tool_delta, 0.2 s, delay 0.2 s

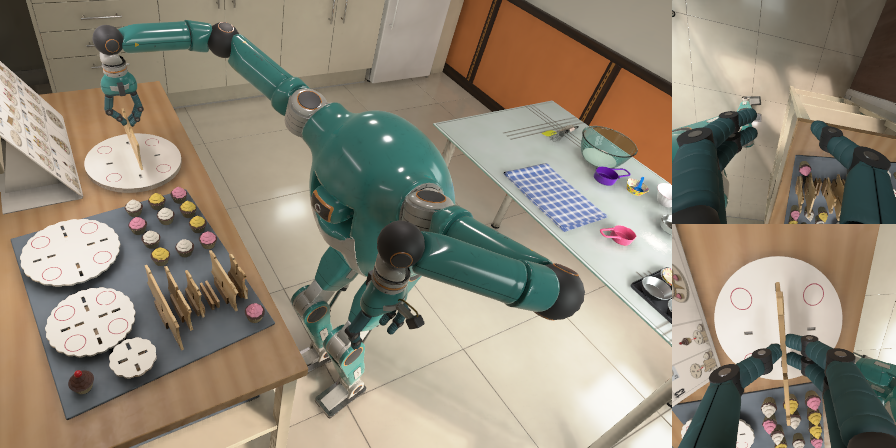R -485 836 1224, 4 100 2, 88 -5 47, 1, tips 0 -10 145, 12 8 146, -12 8 147. L 171 760 521, 0 100 -1, -80 0 -60, 59, tips 0 39 146, 12 -38 146, -12 -38 146. Base. Camera 981, 9 69 72, 99 -13 0

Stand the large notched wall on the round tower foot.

R516497531500501501499t500514493i500488495m500488494 L500500500500500500501t500501500i500500500m500500500 B500500500
